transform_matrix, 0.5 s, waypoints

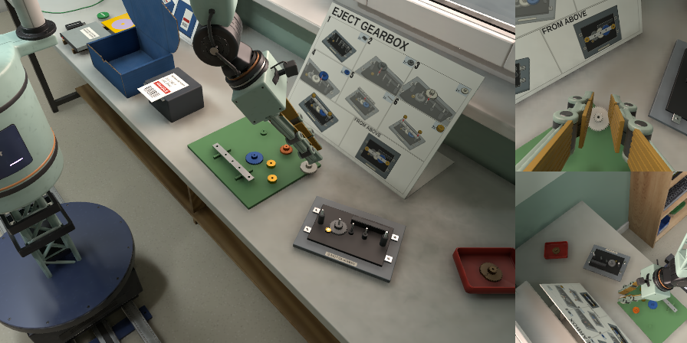R 568 560 71, 40 41 -82, 72 -70 0, 24. Camera 1051 0 757, -53 44 -72, 64 77 0
matrix: 0.569 0.716 0.404 0.568 0.584 -0.698 0.415 0.560 0.579 0.000 -0.816 0.071; gripper: 0.024

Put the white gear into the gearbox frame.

matrix: 0.568 0.723 0.394 0.568 0.594 -0.691 0.411 0.560 0.570 0.001 -0.822 0.042; gripper: 0.021
